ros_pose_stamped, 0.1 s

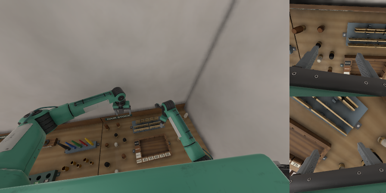R 516 -213 142, -1 -1 -100, 78 -62 0, 91. L 572 107 237, -1 1 -100, -5 -100 0, 89. Base. Head -6 47. Camera 134 -8 881, 68 -8 -73, -11 -99 0
right_pose: {position: {x: 0.5163, y: -0.2128, z: 0.1420}, orientation: {x: 0.900, y: 0.435, z: -0.005, w: 0.003}}
right_gripper: {position: 0.0911}
left_pose: {position: {x: 0.5717, y: 0.1075, z: 0.2369}, orientation: {x: -1.000, y: 0.026, z: 0.003, w: 0.002}}
left_gripper: {position: 0.0890}
base: {forward: 0.0000, left: 0.0000, turn_left: 0.000}
head: {pan: -0.111, tilt: 0.820}

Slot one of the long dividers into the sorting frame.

right_pose: {position: {x: 0.5420, y: -0.2154, z: 0.1247}, orientation: {x: 0.856, y: 0.516, z: -0.004, w: 0.002}}
right_gripper: {position: 0.0619}
left_pose: {position: {x: 0.5785, y: 0.0948, z: 0.2026}, orientation: {x: -0.986, y: 0.166, z: 0.003, w: 0.003}}
left_gripper: {position: 0.0597}
base: {forward: -0.0001, left: 0.0000, turn_left: 0.000}
